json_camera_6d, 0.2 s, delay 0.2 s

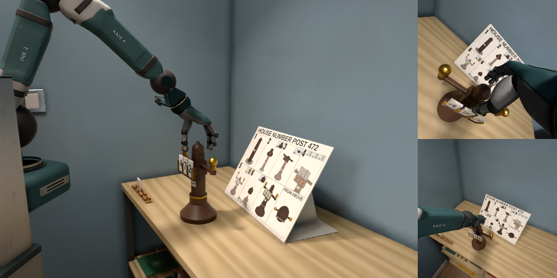R -35 25 1006, 0 98 18, 91 -8 41, 68, tips 15 5 124, 24 89 126, 7 88 126. Base. Camera 1278, 0 -98 -19
{"arm": {"position": [-0.035, 0.025, 1.006], "rotation": [-0.418, -0.165, 0.893, 0.909, -0.081, 0.410], "gripper": 0.068, "thumb": [0.015, 0.005, 0.124], "index": [0.024, 0.089, 0.126], "middle": [0.007, 0.088, 0.126]}, "base": [0.000, 0.000, 0.000]}

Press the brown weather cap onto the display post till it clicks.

{"arm": {"position": [-0.035, 0.018, 1.005], "rotation": [-0.418, -0.165, 0.893, 0.908, -0.081, 0.410], "gripper": 0.071, "thumb": [0.015, 0.004, 0.124], "index": [0.024, 0.090, 0.126], "middle": [0.007, 0.089, 0.125]}, "base": [0.000, 0.000, 0.001]}
